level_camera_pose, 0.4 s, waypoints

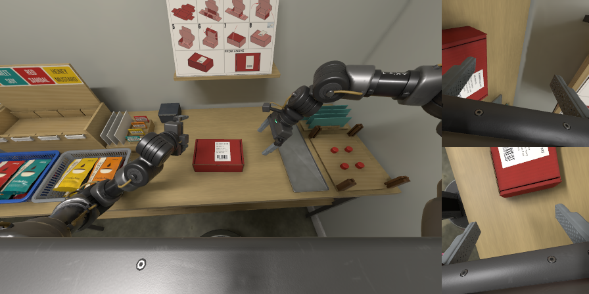R 173 474 377, -41 91 0, 0 0 100, 110. L -145 447 399, 16 57 81, 8 -82 56, 110. Base. Head 0 54. Camera 1534, 0 81 59, 100 0 0
R543618344459591500500500600110 L464612350516557581508418556110 B500500500 E500500

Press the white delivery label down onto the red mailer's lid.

done
